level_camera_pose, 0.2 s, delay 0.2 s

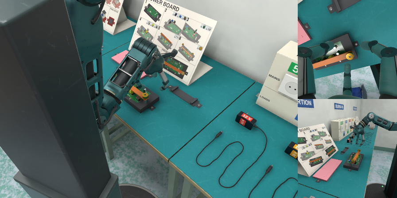R 6 634 723, 7 99 14, -17 15 -97, 67, tips 0 -42 152, 36 21 152, -36 21 152. Base. Camera 754, -1 71 71, 100 2 0
R501659431507599514483515403067t500500500i500500500m500500500 B500500500

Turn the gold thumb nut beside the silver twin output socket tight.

R513648436519594529487531406070t500499500i502501500m499501500
